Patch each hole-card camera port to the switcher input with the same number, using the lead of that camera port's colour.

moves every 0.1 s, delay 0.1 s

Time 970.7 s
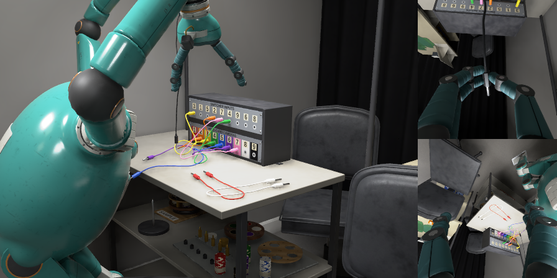C513 R498526490515594531404506527126t500425646i512574647m488574647e450527440 L472479684563562546441500580006t500510644i512487646m488487647e387497673

hold
hold
hold
hold
hold
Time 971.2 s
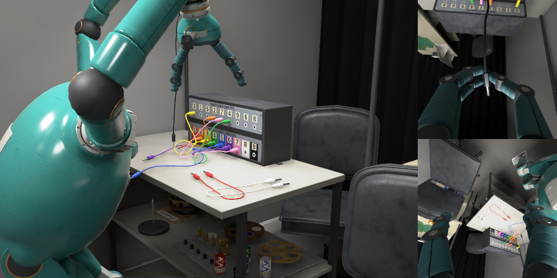C513 R498526490515594531404506527126t500425646i512574647m488574647e450527440 L472479684563562546441500580006t500510644i512487646m488487647e387497673

hold
hold
hold
hold
hold
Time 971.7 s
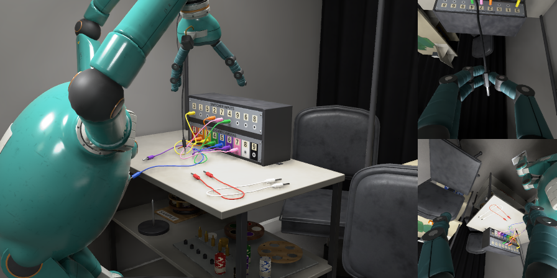C513 R498526490515594531404506527126t500425646i512574647m488574647e450527440 L472479684563562546441500580006t500510644i512487646m488487647e387497673

hold
hold
hold
hold
hold
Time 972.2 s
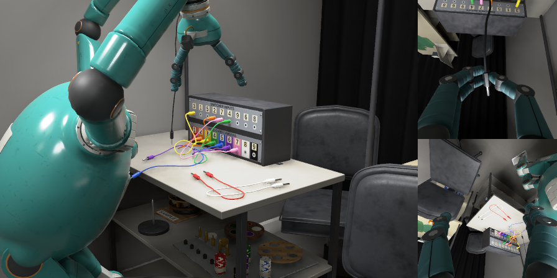C513 R498526490515594531404506527126t500425646i512574647m488574647e450527440 L472479684563562546441500580006t500510644i512487646m488487647e387497673

hold
hold
hold
hold
hold
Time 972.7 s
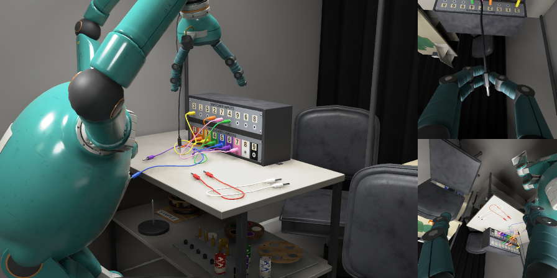C513 R498526490515594531404506527126t500425646i512574647m488574647e450527440 L472479684563562546441500580006t500510644i512487646m488487647e387497673

hold
hold
hold
hold
hold
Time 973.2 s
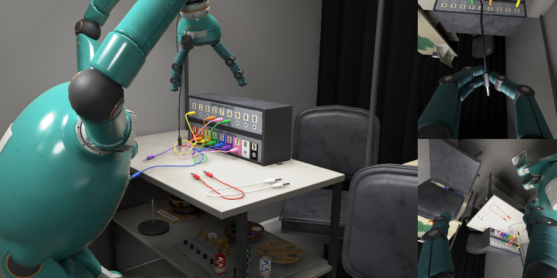C513 R498526490515594531404506527126t500425646i512574647m488574647e450527440 L472479684563562546441500580006t500510644i512487646m488487647e387497673

hold
hold
hold
hold
hold
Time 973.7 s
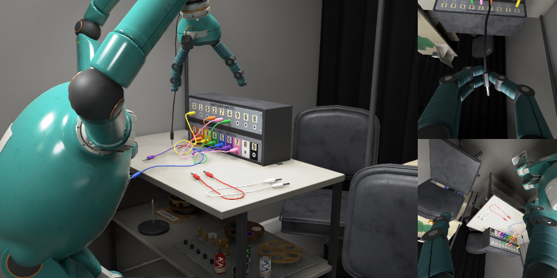C513 R498526490515594531404506527126t500425646i512574647m488574647e450527440 L472479684563562546441500580006t500510644i512487646m488487647e387497673

hold
hold
hold
hold
hold
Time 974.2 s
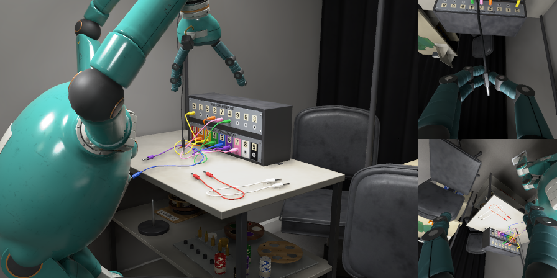C513 R498526490515594531404506527126t500425646i512574647m488574647e450527440 L472479684563562546441500580006t500510644i512487646m488487647e387497673

hold
hold
hold
hold
hold
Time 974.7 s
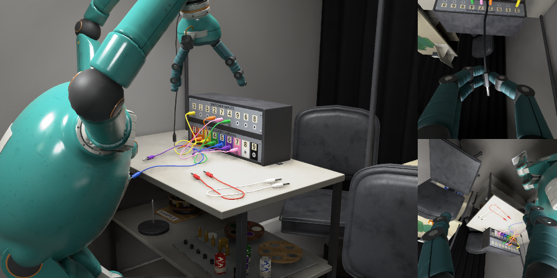C513 R498526490515594531404506527126t500425646i512574647m488574647e450527440 L472479684563562546441500580006t500510644i512487646m488487647e387497673

hold
hold
hold
hold
hold
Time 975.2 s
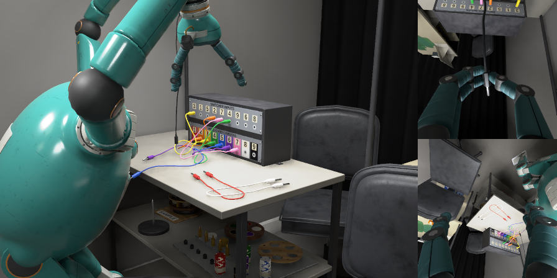C513 R498526490515594531404506527126t500425646i512574647m488574647e450527440 L472479684563562546441500580006t500510644i512487646m488487647e387497673

hold
hold
hold
hold
hold
